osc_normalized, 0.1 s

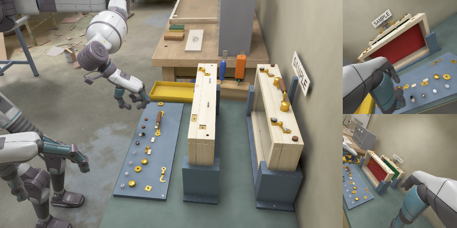R 620 -516 347, 25 15 -96, 84 46 29, 119, tips 21 -14 152, 30 130 154, 6 130 155. L 642 -24 158, 0 2 -100, -99 -13 0, 8, tips 24 -38 134, 26 -78 135, 9 -55 92. Base. Camera 952 -829 783, -16 77 -62, 99 15 -6

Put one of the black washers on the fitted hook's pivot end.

[0.000, 0.000, 0.000, 0.000, 0.000, 0.000, -1.00, 0.000, 0.000, 0.000, 0.000, 0.000, 0.000, 0.000, 0.000, 0.000, 0.001, -0.037, -0.143, -0.005, 0.000, -0.048, 0.87, 0.000, 0.000, 0.000, 0.000, 0.000, 0.000, 0.000, 0.000, 0.000, 0.000, 0.000, 0.000]
